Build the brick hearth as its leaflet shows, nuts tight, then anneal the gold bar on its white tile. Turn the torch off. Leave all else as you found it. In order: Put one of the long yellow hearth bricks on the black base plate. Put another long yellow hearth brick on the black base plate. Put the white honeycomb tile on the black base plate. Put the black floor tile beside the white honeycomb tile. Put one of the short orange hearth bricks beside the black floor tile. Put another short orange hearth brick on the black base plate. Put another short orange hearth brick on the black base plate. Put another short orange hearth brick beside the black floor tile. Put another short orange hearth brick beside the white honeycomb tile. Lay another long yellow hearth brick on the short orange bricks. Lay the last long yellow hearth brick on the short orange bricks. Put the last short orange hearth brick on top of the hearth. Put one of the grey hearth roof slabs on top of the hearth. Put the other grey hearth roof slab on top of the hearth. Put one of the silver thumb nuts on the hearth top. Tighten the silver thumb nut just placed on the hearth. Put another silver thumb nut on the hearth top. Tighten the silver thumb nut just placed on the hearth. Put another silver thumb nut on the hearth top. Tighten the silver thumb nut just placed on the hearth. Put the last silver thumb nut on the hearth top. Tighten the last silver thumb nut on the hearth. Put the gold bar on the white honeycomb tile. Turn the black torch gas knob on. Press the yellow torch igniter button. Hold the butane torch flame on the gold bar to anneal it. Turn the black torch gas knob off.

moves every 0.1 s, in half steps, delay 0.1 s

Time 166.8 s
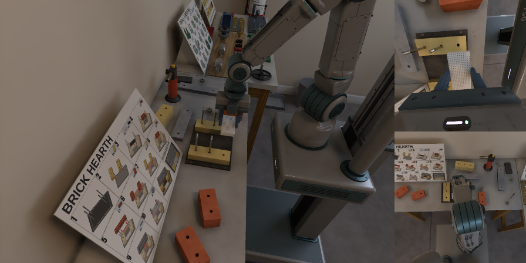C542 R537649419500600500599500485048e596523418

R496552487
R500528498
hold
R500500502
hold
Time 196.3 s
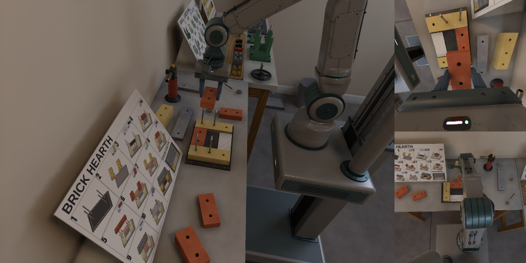C542 R517628433500600500402500519048e594523426

R483548495500496502500
R498528500
hold
hold
hold
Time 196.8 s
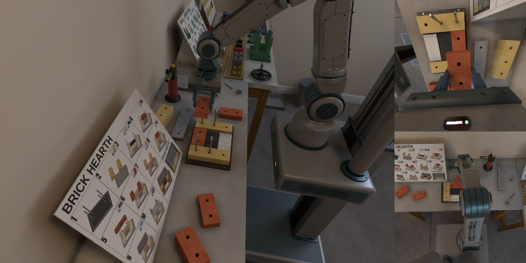C542 R513636432499600500401499515048e585526427

R500502502
R498508502
R498512502
R500514502
R502516500
R500522500
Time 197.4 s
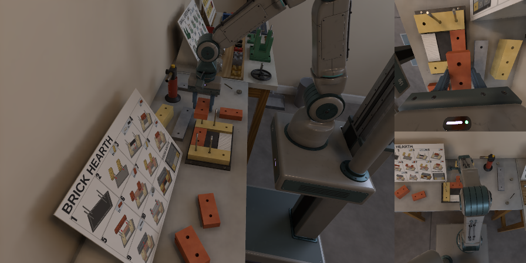C542 R513639432499600500401499515048e583526427

R500534500
R500548502
R500558502
R500560502
R500556500
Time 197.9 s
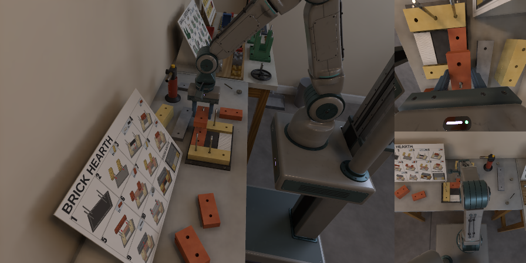C542 R513648433499600500401500515048e577529428

R500546500
R500532500
R500520500
R500510500
hold
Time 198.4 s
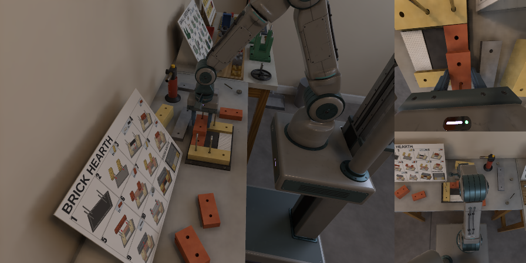C542 R513659433499600500401500516048e570532429

hold
R500498500
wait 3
R500500500500500500511
hold
hold
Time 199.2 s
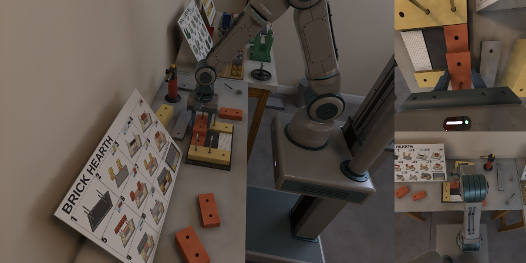C542 R513659433499600500401499515050e570532429

hold
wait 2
R500484500
R500462500
R500432500
R503410504
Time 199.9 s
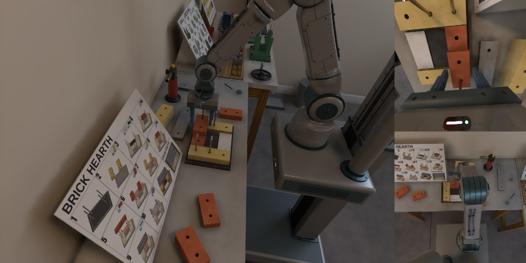C542 R513654433499600500401499515059e572531429

R515400514
R529406523500506498500
R536442528500532498500
R536482530500558500503
R541514535500574500500
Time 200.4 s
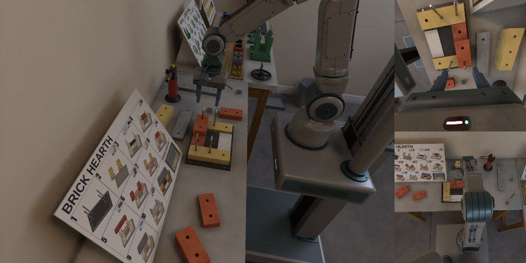C542 R518634437499600500404500529059e589525428

R548528542500578498500
R555538547500578498500
R558546550500576500500
R558548550500576500500
R558548550500576500504
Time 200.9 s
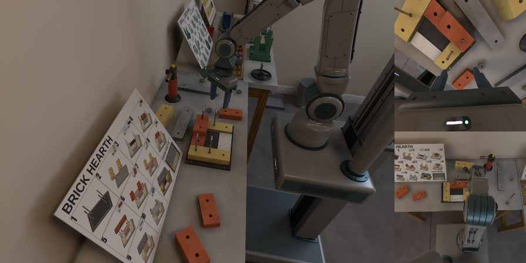C542 R529642447500600500437500578062e592524429

R551542544500576500500
R543536537502574500500
R539534534502566500500
R536536532500552500500
R533536526500530500500
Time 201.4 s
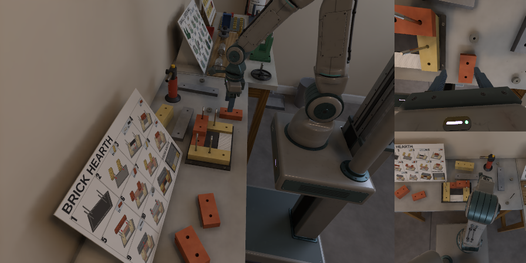C542 R542653459499600500501500600066e590524432

R526532520
R514520512
hold
hold
R500500500
hold
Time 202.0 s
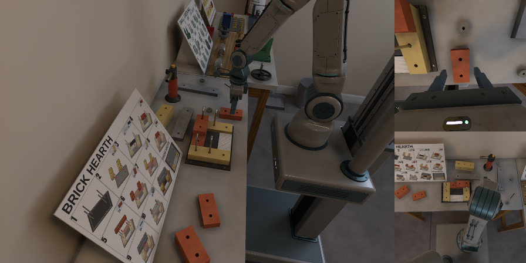C542 R547658463499600500510500600066e587526435

R500506500500502500500
R500518502500506500500
R500528502
R500532502500504500500
R500530500
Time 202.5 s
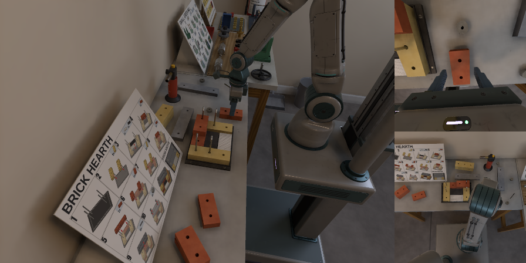C542 R547662463499600500512500599066e584527436

R500528500
R500522500
hold
R500502500
hold
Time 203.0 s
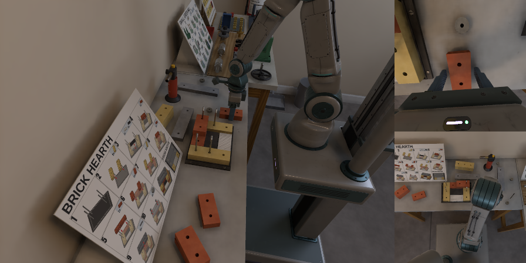C542 R547668463499600500513500599066e578530439

R500500500500500500460
R500500500500500500460
R500500500500500500460
R500500500500500500490
R500500500500500500490
R500500500500500500490
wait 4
R500482500
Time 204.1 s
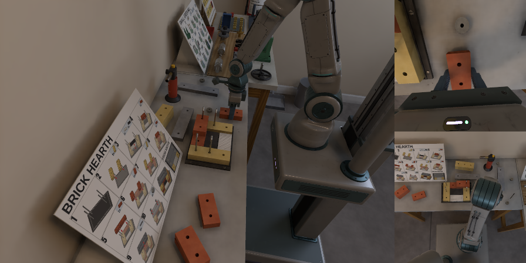C542 R547668463499600500513500599048e578530439

R500462500
R500432500
R498412498
R492396491
R486396480500504498500
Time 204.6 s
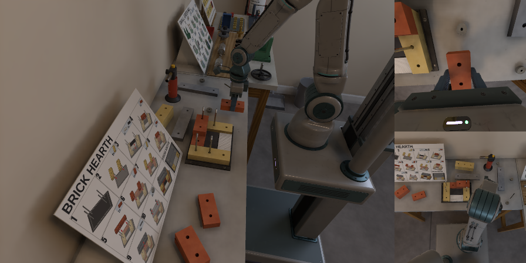C542 R546653463499600500513500599048e589525434

R477414465500518498500
R467436453500536500500
R459460442500554500500
R454474435498568500500
R446486426498574500500
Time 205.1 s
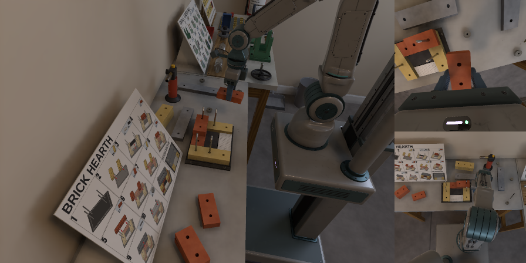C542 R539636452500600501540500592048e604522427

R442490417500574500500
R439492411500574500500
R439492409500576500500
R437494412500576502500
R440494413500574502500
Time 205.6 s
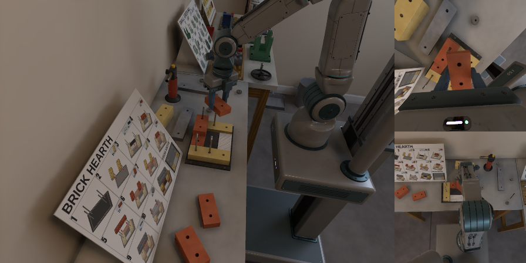C542 R525634430500600500587500548048e597523424

R448494424498574502500
R456496437498574500500
R462498446500562500500
R464504450500546500500
R470510457500524502500
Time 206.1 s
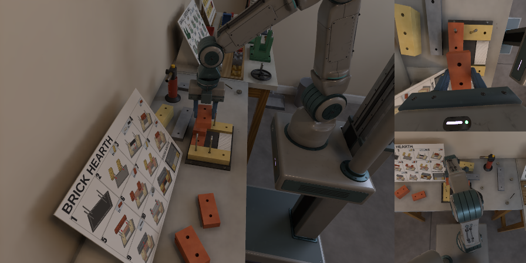C542 R513633413500600500600500492048e587525420

R478516469
R489512484
hold
hold
hold
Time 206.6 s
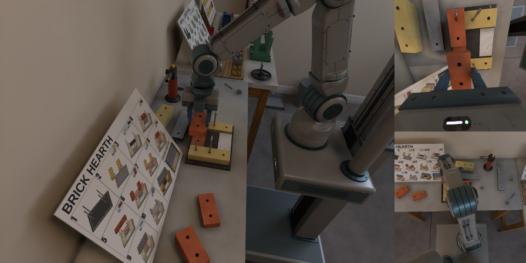C542 R509636407499600500599501485048e582527417

hold
R500504500
R500508500
R500512498
R502512500
R502516500
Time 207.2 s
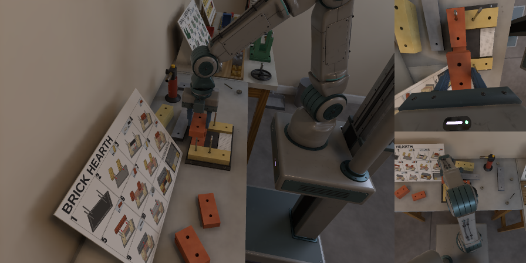C542 R509637407499600500599501485048e581527417

R500520500
R498534500
R500548500
R500558500e463518486
R500560500e461520485
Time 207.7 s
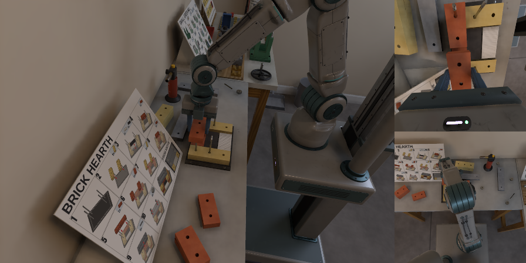C542 R509645407500600500599500485048e576529416

R500556498
R500548500
R500532500
R500520500
hold
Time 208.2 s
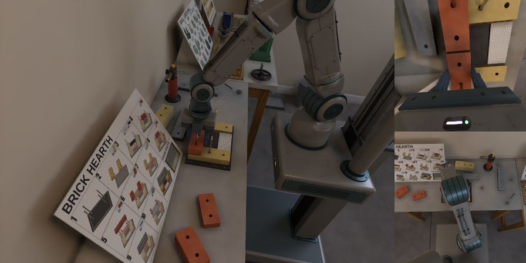C542 R509658407500600500599500485048e568534413

hold
R500500500
hold
hold
R500502500500500500511
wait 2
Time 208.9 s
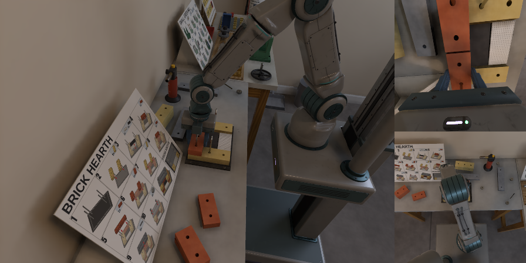C542 R509659407500600500599500485057e567534413

hold
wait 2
R500480500
R500458500
R500428500
R502412498
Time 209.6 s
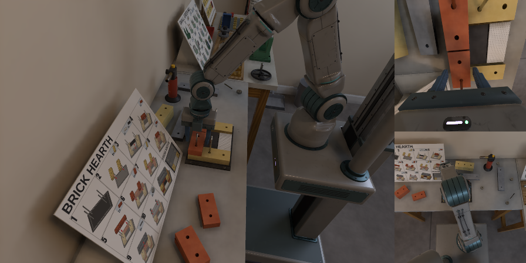C542 R509654407499600500599501485059e570533413

R503404481500498498500
R507416460500496498503
R509460429500490500500
R513506406500486500500
R515536392500484500500
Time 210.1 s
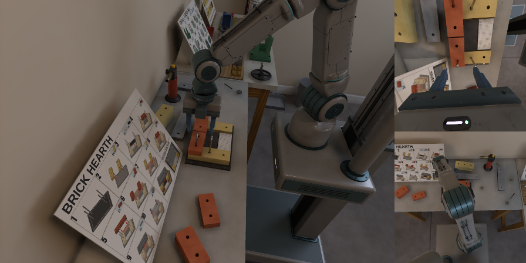C542 R511637397499600500599501489062e581527414

R514540390500486500500
R517540391500486500500
R515540392500486500503
R515540392500484500500
R515538392498484500500
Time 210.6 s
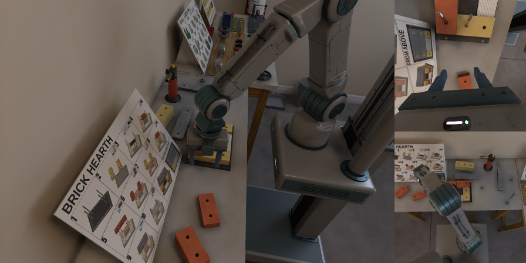C542 R515647370500600500600500502065e576531403

R516538396498484500500
R513538406500486500500
R509536429500490500500
R506530456
R503518481
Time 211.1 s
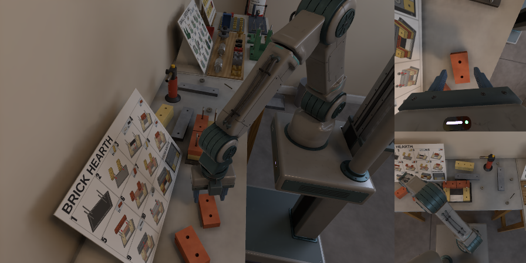C542 R518656347500600500599500513065e570539390

hold
hold
hold
hold
hold
R500514500500496500500
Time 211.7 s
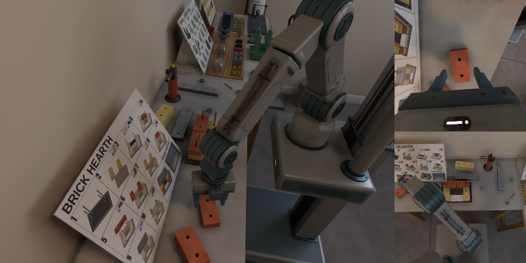C542 R518658346500600500599500513065e569540388

R500528500500494500500
R502536500500494500500
R502534500
R502532502
R500528502
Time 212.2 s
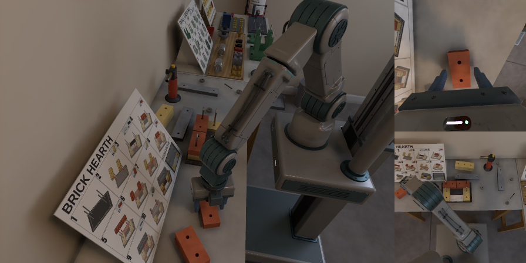C542 R519665345500600500599500517065e567543386

R498518500
hold
hold
R500498500500500500460
R500498500500500500460
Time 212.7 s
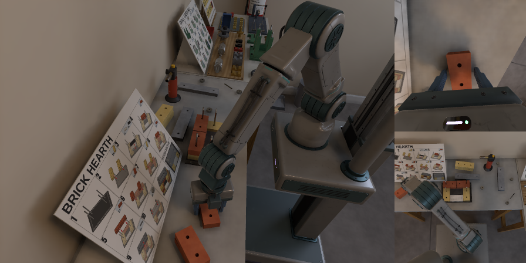C542 R519668346500600500599500517063e565545384

R500500500500500500460
R500498500500500500490
R500498500500500500490
R500498500500500500490
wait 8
R500478502
R501456506
R504428522
R507414537500496500500
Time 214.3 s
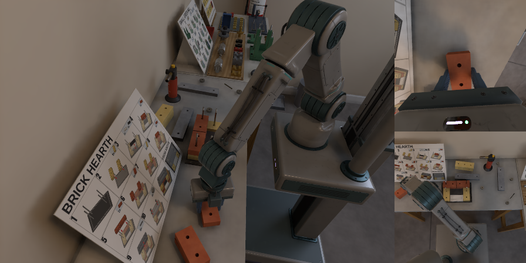C542 R519664346500600500599500517048e567543386

R509418551500474500500
R511436561500450500500
R512452579500432500500
R515456593500426500500
R519456604502424498500
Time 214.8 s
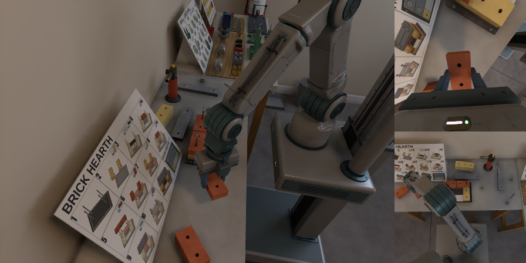C542 R521647359499600499590501544048e576532400

R520458608502424498500
R517462607502422498500
R516464599500422500500
R515470585500428500500
R513480571500440500500
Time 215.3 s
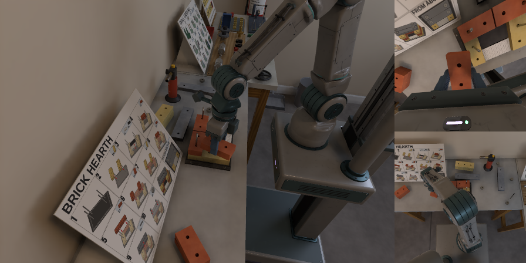C542 R525637385500600499543501590048e589525415

R510494555502464500500
R506506544
R502506524500498500500
R502502510
hold
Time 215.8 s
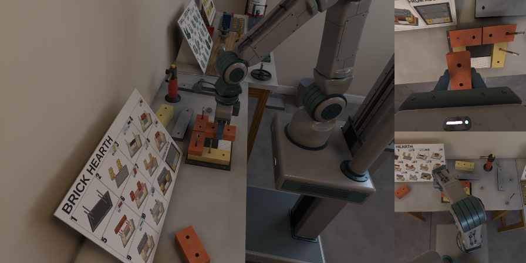C542 R527636398499600500516500599048e594523419

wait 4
R500500500
hold
hold
hold
R498504498
R498510498
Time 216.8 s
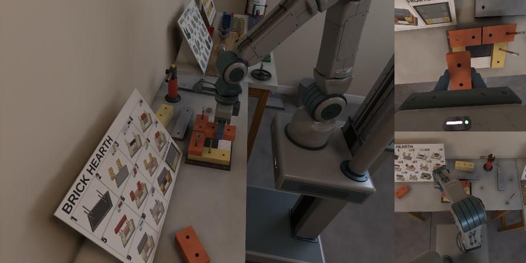C542 R527636398499600499516501599048e594523419

R498514498
R500516500
R502516500
R502520500
R500534500
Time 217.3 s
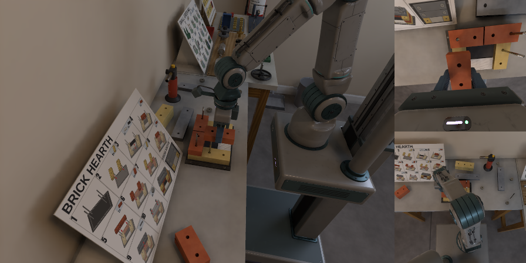C542 R526640398499600499516501599048e591524419

R500548502
R500560502
R500560500
R502556500
R502546500
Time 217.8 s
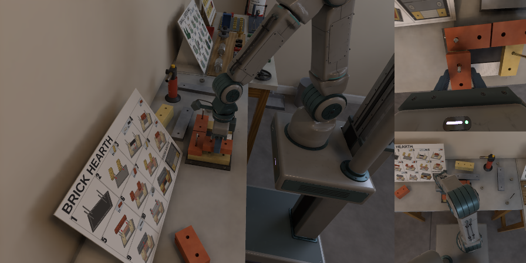C542 R527653398500600499516501599048e582527417

R500532502
R500520502
R500508500
R502502500
hold
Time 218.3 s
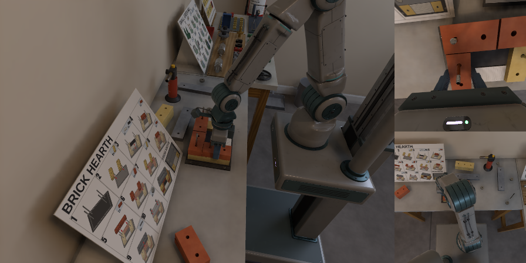C542 R527660398499600499516501599048e576529416

hold
R500502500500500500511
hold
hold
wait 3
R500480500
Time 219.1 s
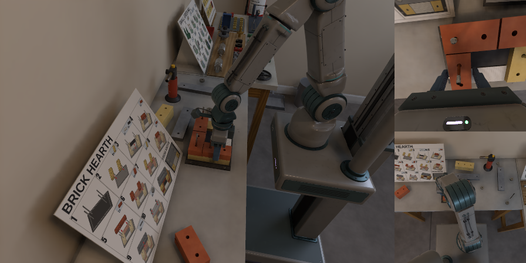C542 R527660398499600499516501599059e575529416

R499462492500502500500
R491456463500510500500
R481466428500522500503
R472480399502530500500
R471490387500536500500
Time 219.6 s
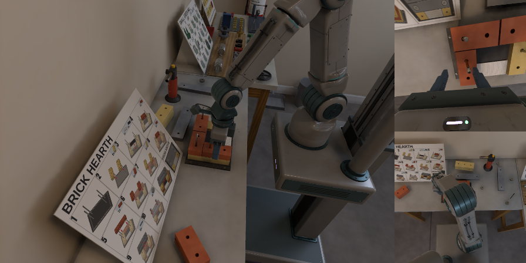C542 R525653391499600499523501597061e579528414

R470496381500536500500
R468496382500536500500
R468496382500536500500e468530445
R471496383498538500500
R471494383498536502503
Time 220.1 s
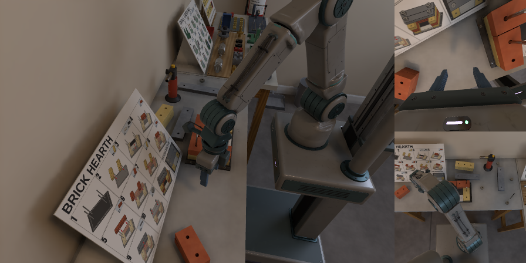C542 R518651362500600500552500586062e572534400

R470494381500536502500
R470494379500536502500
R470496381498536500500
R471496387498536500500
R473498395498534502500
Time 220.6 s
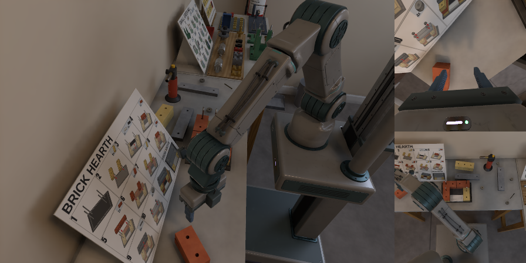C542 R511650332500600500576500565065e566545383

R480506422498524502500
R487514453498514500500
R495512483
R499506494
hold
